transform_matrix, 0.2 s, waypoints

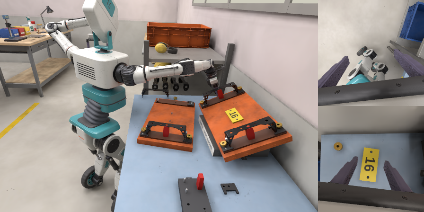R 601 -572 918, 21 -39 -90, -87 -49 1, 75. L 270 330 1109, 0 0 -100, 87 -50 0, 128. Base. Camera -659 -969 1497, 71 52 -47, 61 -79 4
right matrix: 0.441 -0.872 0.212 0.601 -0.781 -0.489 -0.389 -0.572 0.443 0.006 -0.897 0.918; gripper: 0.075
left matrix: 0.501 0.865 0.002 0.270 0.865 -0.501 0.001 0.330 0.002 0.001 -1.000 1.109; gripper: 0.128
base: 0.000 0.000 0.000

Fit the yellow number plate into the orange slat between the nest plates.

right matrix: 0.437 -0.872 0.220 0.603 -0.776 -0.489 -0.397 -0.573 0.454 0.003 -0.891 0.915
left matrix: 0.501 0.865 0.003 0.270 0.865 -0.501 -0.004 0.330 -0.002 0.004 -1.000 1.109
